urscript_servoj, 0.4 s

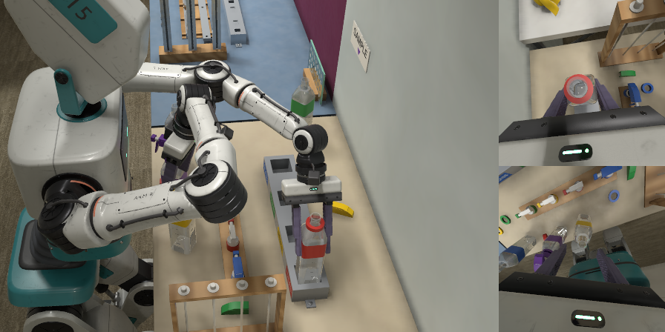R joints 117 18 -94 118 127 -74 124, 247 10 251, -21 12 -97, -50 -87 0, 76. L joints 90 -7 -93 47 110 -65 -41, 550 -168 160, 0 -48 -88, -100 0 0, 55. Torso joints 294. Base. Camera 268 -1012 1241, 11 72 -68, 99 -13 2
servoj([2.0389, 0.3222, -1.6404, 2.0544, 2.2093, -1.2991, 2.1680]) # right
rq_move(103) # right
servoj([1.5714, -0.1154, -1.6189, 0.8213, 1.9210, -1.1413, -0.7132]) # left
rq_move(144) # left
set_torso([0.294])
set_base([0.000, 0.000, 0.0000])

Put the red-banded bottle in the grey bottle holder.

servoj([1.5204, -0.1184, -1.6272, 0.8142, 1.8924, -1.1071, -0.7283]) # left
rq_move(163) # left
